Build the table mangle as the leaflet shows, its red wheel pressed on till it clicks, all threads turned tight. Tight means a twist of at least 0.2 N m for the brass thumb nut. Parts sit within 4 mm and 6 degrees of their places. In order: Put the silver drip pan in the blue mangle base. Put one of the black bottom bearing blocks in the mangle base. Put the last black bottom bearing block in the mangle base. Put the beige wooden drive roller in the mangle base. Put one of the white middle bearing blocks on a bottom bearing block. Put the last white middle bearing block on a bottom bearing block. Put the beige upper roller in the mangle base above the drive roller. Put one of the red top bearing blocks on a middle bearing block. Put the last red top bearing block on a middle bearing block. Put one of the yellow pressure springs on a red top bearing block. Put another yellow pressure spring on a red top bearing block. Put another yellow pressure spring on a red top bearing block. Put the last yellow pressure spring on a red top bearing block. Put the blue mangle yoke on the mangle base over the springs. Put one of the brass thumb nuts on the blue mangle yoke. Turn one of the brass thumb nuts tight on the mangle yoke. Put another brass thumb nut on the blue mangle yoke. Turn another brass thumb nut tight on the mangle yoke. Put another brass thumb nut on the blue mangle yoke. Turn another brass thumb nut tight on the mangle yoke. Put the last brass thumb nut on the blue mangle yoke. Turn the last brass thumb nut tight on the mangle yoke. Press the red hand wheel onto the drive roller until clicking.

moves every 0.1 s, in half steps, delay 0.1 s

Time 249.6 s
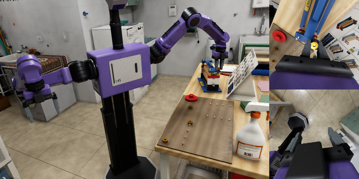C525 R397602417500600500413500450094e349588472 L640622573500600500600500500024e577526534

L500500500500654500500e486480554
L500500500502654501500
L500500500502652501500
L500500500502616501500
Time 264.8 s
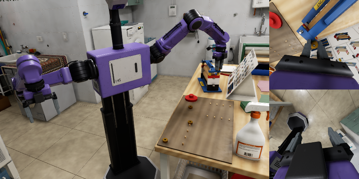C525 R397602417500600500413500450094e349588472 L640622573500600500592500540024e579529529

L501500498500652500500
L499500497500654500500
L499500497500654500500e487478548
L499500497500654500500
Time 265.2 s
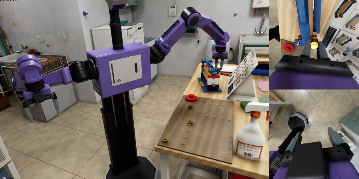C525 R397602417500600500413500450094e349588472 L640622573500600500591500459024e577526536

L498500499500650500500
L499500497500616500500
hold
L498500499500530500500
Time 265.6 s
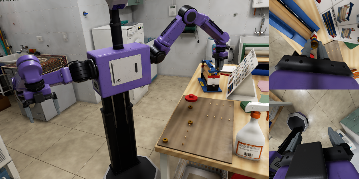C525 R397602417500600500413500450094e349588472 L640622573501600500538500408024e575523544

hold
hold
hold
L498500499500500500510
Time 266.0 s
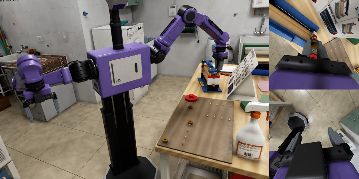C525 R397602417500600500413500450094e349588472 L640622573501600500531500405024e574522546

L498500499500500500509
hold
hold
L502500501500482500500
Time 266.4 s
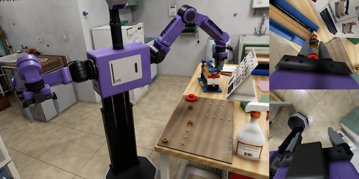C525 R397602417500600500413500450094e349588472 L640622573501600500531500405033e574522546

L502500501500440500500e509510471
L500500500500398500500
L501500498500368500500
L499500497500356500500e515520444
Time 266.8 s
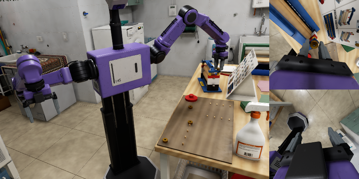C525 R397602417500600500413500450094e349588472 L640622573501600500560500420033e575523543

L500500500500352500500
L500498500500350500500
L500500500500350500500e515526453
L500500500500350500500
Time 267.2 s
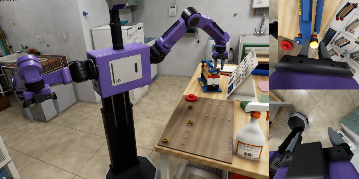C525 R397602417500600500413500450094e349588472 L640622573500600501599500489033e577526535

L500500500500350500500
L500500500498350499500e511524465
L500500500498350499500
L499500502500350500500
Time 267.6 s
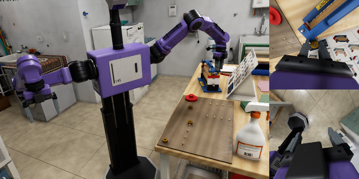C525 R397602416500600500413500450094e349588472 L640622573500600500576500565033e579530528

L500500500500350500500e508524473
L500500500500350500500
L500500500500350500500e507524474
L500498500500350500500
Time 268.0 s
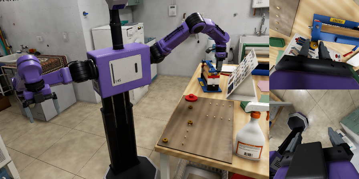C525 R397602417500600500413500450094e349588472 L640622573500600501504499600033e580533524

L500498500500350500500
L500498500500350500500e505518482
L500500500501350498500
L500500500501368498500
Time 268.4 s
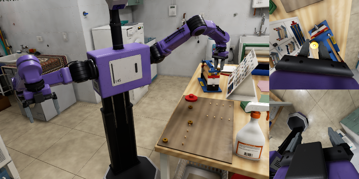C525 R397602417500600500413500450094e349588472 L640622573500600501430499571033e581536521

L500500500500410500500
L500500500498452499500
hold
hold
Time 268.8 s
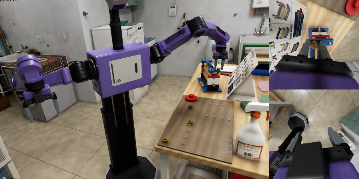C525 R397602416500600500413500450094e349588472 L640622573500600500404500529033e582538519

hold
L500500500500500500483
hold
hold
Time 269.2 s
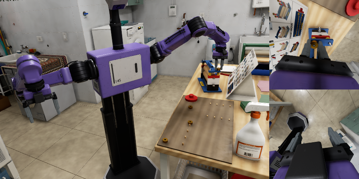C525 R397602417500600500413500450094e349588472 L640622573500600500404500528025e582538519

hold
L500500500500504500500
L500500500500536500500e501502498
L500500500500576500500
L500500500500610500500
L500500500500628500500e497488510
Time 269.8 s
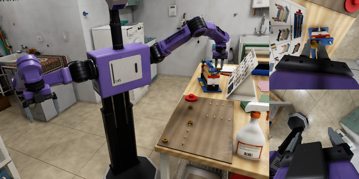C525 R397602417500600500413500450094e349588472 L640622573500600500409500542025e582538519

L500500500500636500500
L500500500500638500500
L502500501500638500500e496484516
L503500499500638500500
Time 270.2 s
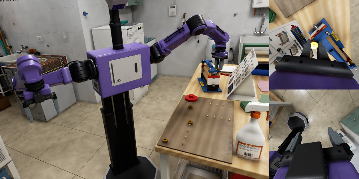C525 R397602417500600500413500450094e349588472 L640622573500600500459500591025e581535522

L501500498502638501500
L501500498502638501500e493482521
L501500498500638500500
L501500498500640500500e494482524
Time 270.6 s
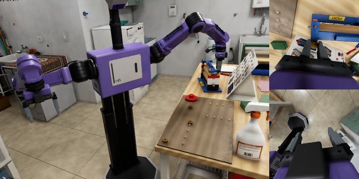C525 R397602417500600500413500450094e349588472 L640622573500600500533500594025e580533525

L501500498500640500500
L501500498500640500500
L501500498499638502500e491480532
L501500498499638502500
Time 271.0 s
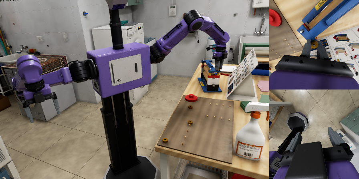C525 R397602417500600500413500450094e349588472 L640622573500600501589499546024e579529529

L501500498499638502500
L499500497499636502500e489480540
L499500497500618500500
L501500498500590500500
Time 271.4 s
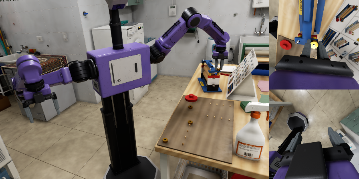C525 R397602417500600500413500450094e349588472 L640622573500600501596500472024e577526535

L501500498500556500500
L501500498500530500500
hold
hold
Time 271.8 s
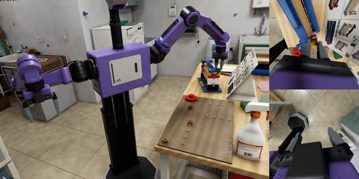C525 R397602417500600500413500450094e349588472 L640622573500600501578500438024e576524538

hold
hold
L500500500500502500510
hold
hold
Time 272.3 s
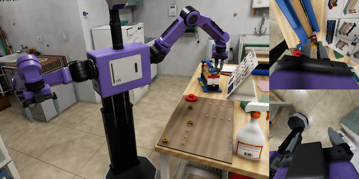C525 R397602417500600500413500450094e349588472 L640622573500600501577500436032e576524538

hold
L500492500
L500476500
L495456493
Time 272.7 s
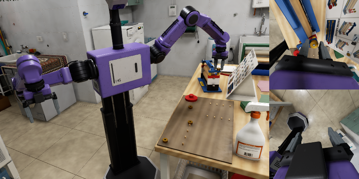C525 R397602417500600500413500450094e349588472 L640622573500600501576500436034e576524538

L485440473500502500500e464474478
L468438446499504502507e448466462
L451448415499508502500e434464445
L438466390499508502500e424464435
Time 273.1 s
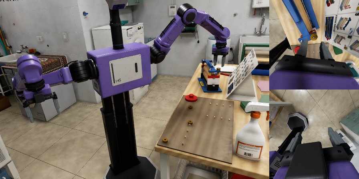C525 R397602417500600500413500450094e349588472 L638613568500600500576500435041e571521536

L431482377500510500500e420470430
L430494372500510500500e417476431
L428502371499510502500e417482435
L428506375499510502500e420488442
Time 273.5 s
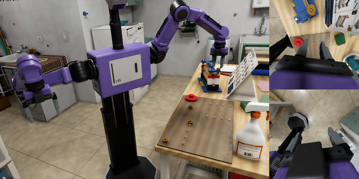C525 R397602416500600500413500450094e349588472 L627610549501600501572500431041e559515525

L434506385499508502500e429494451
L443506402499508502500e440496460
L457506426e455500470
L472506448e470500481
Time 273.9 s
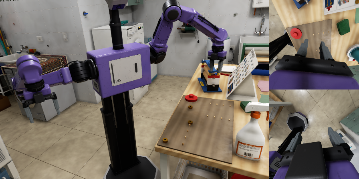C525 R397602416500600500413500450094e349588472 L617610531501600501569500427041e547514516

L484504471
hold
hold
hold
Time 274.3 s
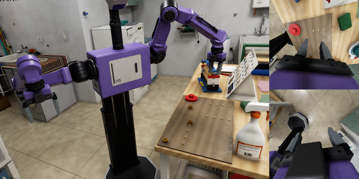C525 R397602417500600500413500450094e349588472 L615611526500600500568500427041e543514514

hold
B500500508
B500500524
R503500499 L501502503 B500500543
B500500557
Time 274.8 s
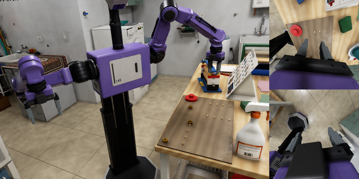C525 R402602414500600500415500447094e350588469 L614611532500600500571500430041e543514516

L502502505 B500500562
B500500559
B500500547
B500500530
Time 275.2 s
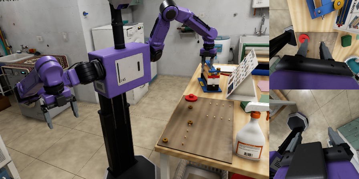C525 R423602405500600500426500433094e362588451 L612611558500600500582500443041e545514529

L499498497
R496500500 L500500496
L500500496
hold
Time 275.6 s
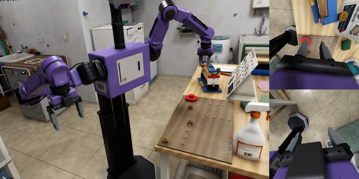C525 R427602403500600500428500430094e367588445 L611611563500600500584500446041e545514534

hold
hold
hold
Le504510481
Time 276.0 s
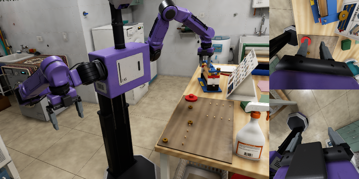C525 R427602404500600500428500431094e366588446 L611611563500600500584500446041e545514533

Le505518466
L499502493e503522458
L496504475500502500500e494518462
L491508451500504500500e483512465
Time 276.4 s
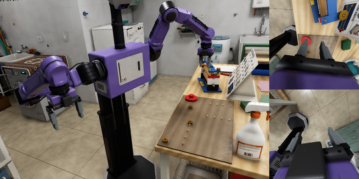C525 R427602404500600500428500431094e366588446 L611611562500600500584500446041e545516529

L486512423500506500500e470510463
L479518399500508500500
L473524380500510500500e453502474
L466528369500510500500e453490494
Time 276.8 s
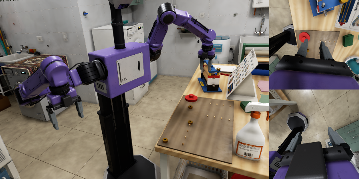C525 R427602404500600500428500431094e366588446 L609613550500600501582500443041e541518523

L461530364499510502500e459482512
L456532366499510502500e469478522
L451532365497510501500e479480525
L447532365498512499500e486482524
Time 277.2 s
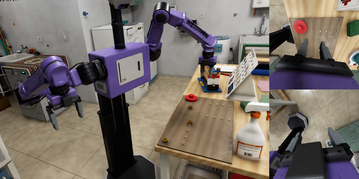C525 R427602404500600500428500431094e366588446 L603618529500600501579501439041e535516523

L442532365498512499500e495486522
L439532367498512499500e504490518
L433532369497510501500e509496512
L430532372497510501500e509502500
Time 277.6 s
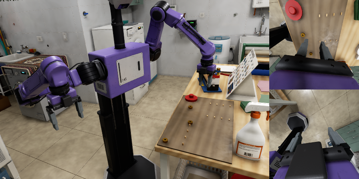C525 R427602404500600500428500431094e366588446 L594624508500600501575501434041e533514525

L425534376497510501500e513506493
L419534379497510501500e516510488
L415536382497512501500e522514485
L410536386498512499500e522518480
